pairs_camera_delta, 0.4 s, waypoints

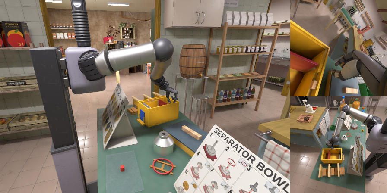R 172 34 967, 8 94 34, 99 -11 8, 6, tips 13 26 104, 13 53 105, 6 37 62, -8 33 56. Base. Camera 517, -1 -94 -34

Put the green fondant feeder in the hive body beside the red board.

position x=+68 y=+57 z=-134 rotation rx=+0.1 ry=+27.8 rz=+10.1 grip=-1 thumb thumb_x=+0 thumb_y=+0 thumb_z=+0 index index_x=+0 index_y=+0 index_z=+0 middle middle_x=+0 middle_y=+0 middle_z=+0 ring ring_x=+0 ring_y=+0 ring_z=+0 | base forward=+0 left=+0 turn_left=+0.0
